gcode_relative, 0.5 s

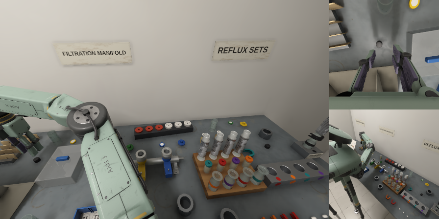R 625 512 936, 0 -1 -100, -9 -100 1, 42. Base. Camera 245 -7 1353, 83 -7 -55, -8 -100 0

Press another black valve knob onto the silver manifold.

G91 G1 X-0.1 Y8.7 Z-21.7 A-0.3 B0.2 C0.0 S41.5
